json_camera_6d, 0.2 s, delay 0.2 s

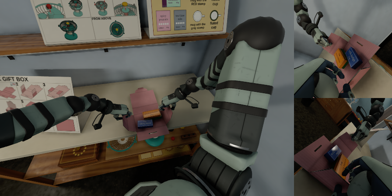R 107 70 615, -7 69 72, -100 0 -10, 13, tips 14 20 90, 15 55 90, 5 37 55, -9 34 50. L -119 107 579, 3 60 80, -95 27 -16, 7, tips 14 -25 89, 15 -53 90, 5 -37 56, -8 -35 49. Base. Head -34 46. Camera 1344, 0 -70 -72
{"right": {"position": [0.107, 0.070, 0.615], "rotation": [0.067, 0.723, -0.687, -0.995, 0.001, -0.096], "gripper": 0.013, "thumb": [0.014, 0.020, 0.090], "index": [0.015, 0.055, 0.090], "middle": [0.005, 0.037, 0.055], "ring": [-0.009, 0.034, 0.050]}, "left": {"position": [-0.119, 0.107, 0.579], "rotation": [0.308, 0.754, -0.580, -0.951, 0.267, -0.159], "gripper": 0.007, "thumb": [0.014, -0.025, 0.089], "index": [0.015, -0.053, 0.090], "middle": [0.005, -0.037, 0.056], "ring": [-0.008, -0.035, 0.049]}, "base": [0.000, 0.000, 0.000], "head": [-0.592, 0.799]}

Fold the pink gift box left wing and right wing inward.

{"right": {"position": [0.104, 0.069, 0.612], "rotation": [0.139, 0.713, -0.687, -0.986, 0.037, -0.161], "gripper": 0.008, "thumb": [0.014, 0.025, 0.088], "index": [0.015, 0.050, 0.088], "middle": [0.005, 0.038, 0.052], "ring": [-0.009, 0.036, 0.047]}, "left": {"position": [-0.117, 0.105, 0.578], "rotation": [0.304, 0.771, -0.560, -0.952, 0.273, -0.141], "gripper": 0.000, "thumb": [0.015, -0.032, 0.087], "index": [0.016, -0.047, 0.088], "middle": [0.005, -0.037, 0.054], "ring": [-0.008, -0.036, 0.048]}, "base": [0.000, 0.000, 0.000], "head": [-0.591, 0.799]}
